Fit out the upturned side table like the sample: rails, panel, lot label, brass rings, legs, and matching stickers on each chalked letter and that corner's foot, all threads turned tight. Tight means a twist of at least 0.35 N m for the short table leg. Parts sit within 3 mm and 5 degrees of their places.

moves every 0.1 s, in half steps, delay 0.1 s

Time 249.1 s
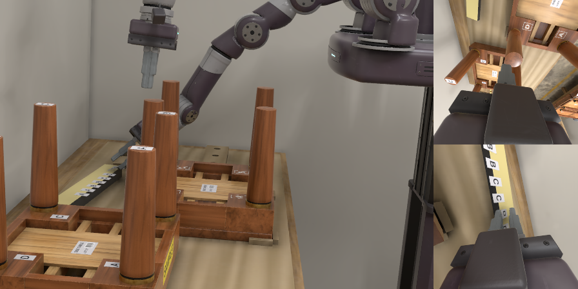C513 R441623706428560466433427514018e525534728 L467559619493599487600507494000e526458630

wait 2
R504498501
hold
R502494501
R502488499
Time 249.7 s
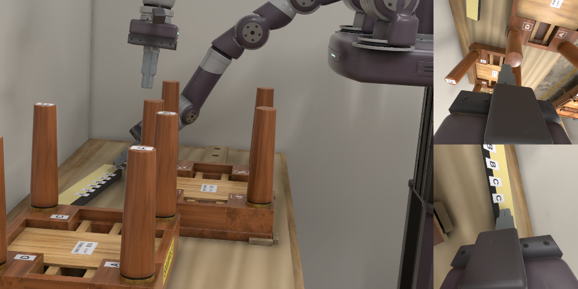C513 R441623706427560466433427513000e525534727 L467559619493599487600507494000e526458630

R502480499
R502468499
R497436497504498499500
R490404492508496498500
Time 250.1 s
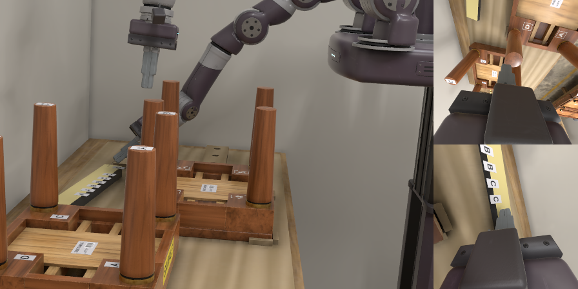C513 R440620706427560466433427514000e524530727 L467559619493599487600507494000e526458630

R486386487508494498500
R488386485506492500500
R487386481504492501500
R487388474502492501500
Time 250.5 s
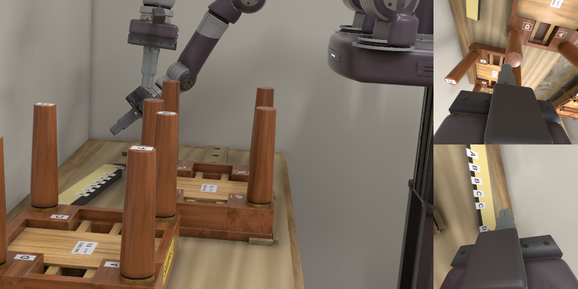C513 R438599704429561466433426508000e522508726 L467559619493599487600507494000e526458630

R492390463501492504500
R501396450500492506500
R511406433498492509500
R522418420496494509500
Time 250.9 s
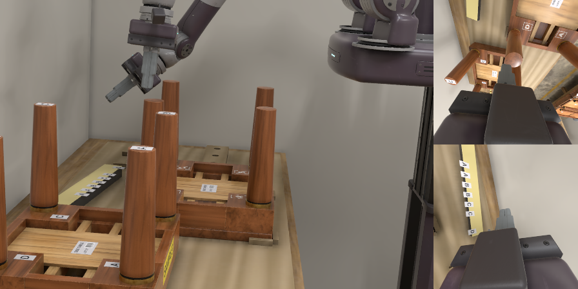C513 R436577696429560463435424503000e523490722 L467559619493599487600507494000e526458630

R532432409496494509500
R539448405496496509500
R547462403496496507500
R552470401496498507500
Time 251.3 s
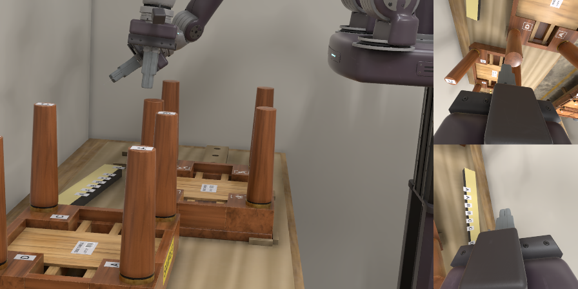C513 R442562678426554459440420503000e530480713 L467559619493599487600507494000e526458630

R555478403496498507500
R557484402496498507500 L502498501
R557488404498498507500
R559490404498498507500 L501498504
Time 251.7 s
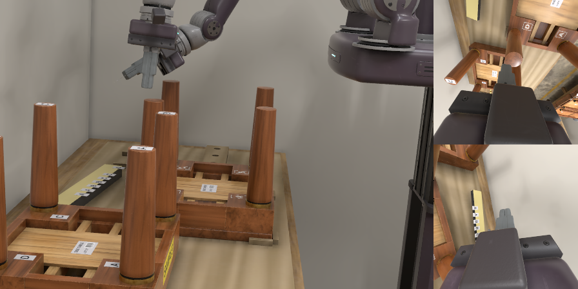C513 R452558657424549457444417504000e537477702 L467559619493599487600507494000e526458630

R562496407497498505500 L493494514
R562496407497498505500 L485492523
R562500407499498504500 L488496518
R561502411501498504500 L496504509
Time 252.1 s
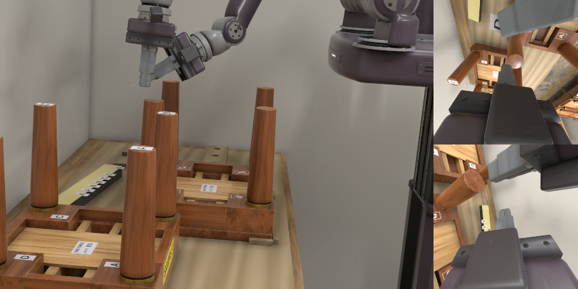C513 R465557637423545456447415505000e545477690 L465558621493599487600507494000e525459631

R549504429503500503500 L503508503
R532506450503502503500 L502506501
R512506476 L502502501
R498504494501500502500
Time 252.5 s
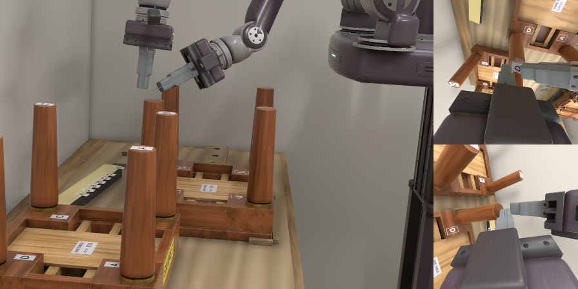C513 R474558621421544457449414504000e551480680 L465560622493599487600507494000e524460632

R493504504
R493502504
hold
R501500502
